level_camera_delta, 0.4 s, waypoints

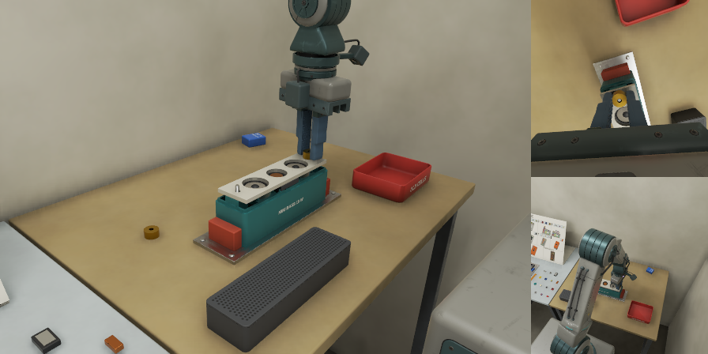R 79 247 667, 1 100 1, 62 0 -79, 20. Camera 1138, 1 41 91, 100 -2 0

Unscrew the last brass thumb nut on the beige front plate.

R499500498499388499491
